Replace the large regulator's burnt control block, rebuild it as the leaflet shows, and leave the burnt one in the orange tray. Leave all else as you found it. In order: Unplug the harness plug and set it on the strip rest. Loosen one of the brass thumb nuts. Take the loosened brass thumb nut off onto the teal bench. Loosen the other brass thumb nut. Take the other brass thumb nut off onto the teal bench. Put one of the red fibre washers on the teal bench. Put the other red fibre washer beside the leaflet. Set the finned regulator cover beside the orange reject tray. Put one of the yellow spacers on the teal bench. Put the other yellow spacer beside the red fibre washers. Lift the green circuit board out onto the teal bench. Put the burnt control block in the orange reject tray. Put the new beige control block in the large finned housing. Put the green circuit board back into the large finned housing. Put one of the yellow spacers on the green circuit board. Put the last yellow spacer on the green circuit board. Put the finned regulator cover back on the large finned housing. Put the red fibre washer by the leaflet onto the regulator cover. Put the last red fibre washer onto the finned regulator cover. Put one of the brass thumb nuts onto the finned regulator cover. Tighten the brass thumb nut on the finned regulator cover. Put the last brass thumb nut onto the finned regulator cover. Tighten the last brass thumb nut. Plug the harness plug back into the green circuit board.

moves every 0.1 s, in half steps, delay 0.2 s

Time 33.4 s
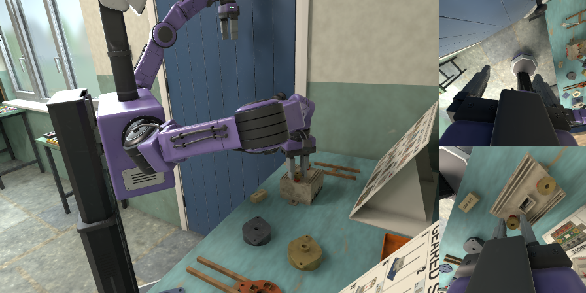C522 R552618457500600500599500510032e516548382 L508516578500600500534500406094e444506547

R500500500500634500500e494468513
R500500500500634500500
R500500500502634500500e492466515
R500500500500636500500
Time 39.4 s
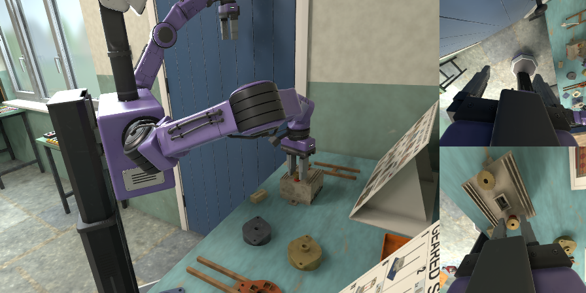C522 R552617457500600500553500415032e514540385 L508516578500600500534500406094e444506547

R500500500502636500500
R500498500500634500500e486460526
R500498500500634500500
R500500500500634500500e483460532
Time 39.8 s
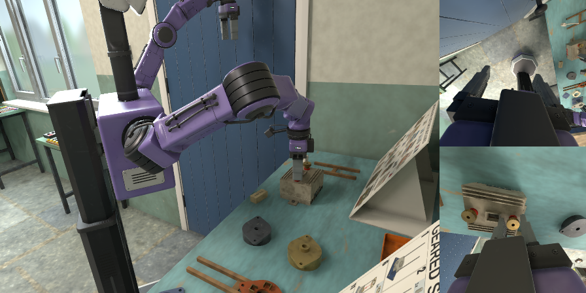C522 R552617457500600500466500406032e512532389 L508516578500600500534500406094e444506547

R500500500500626500500
R500500500500586500500
R500498500500530500468
R500500500500458500500e509516481
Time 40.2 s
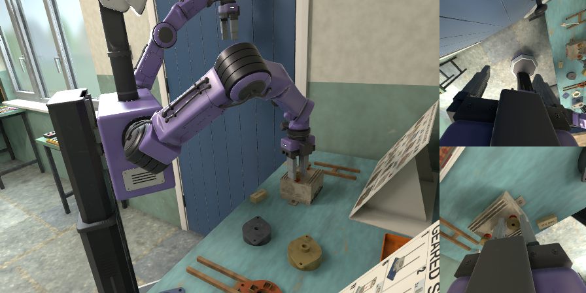C522 R552617457500600500407500463032e509524396 L508516578500600500534500406094e444506547

R500500500500404500500
R500500500500374500500e519546458
R500500500500364500500
R500500500500364500500e518548464
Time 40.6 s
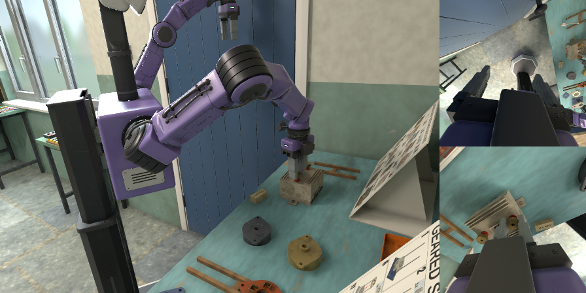C522 R551617457500600500423500436026e509525395 L508516577500600500534500406094e444506547

R500500500500364500500
R500500500500366500500e514544474
R500500500500366502500
R500500500500364502500e511542481
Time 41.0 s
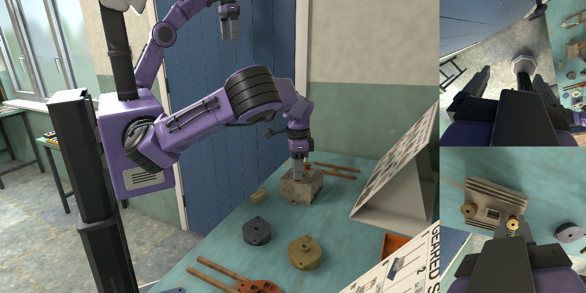C522 R552617457501600500502500400026e512534388 L508516577500600500534500406094e444506547

R500500500500364500500
R500500500500366500500e508538485
R500500500500366500500
R500500500500366500500e506534489
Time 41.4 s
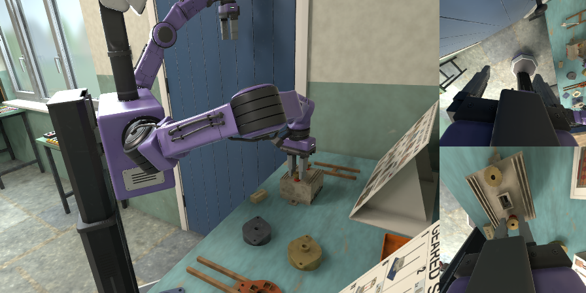C522 R551617457500600500579500439026e514541384 L508516578500600500534500406094e444506547

R500500500500364500500
R500500500500364500500e506534491
R500500500500364500500
R500500500500366500500
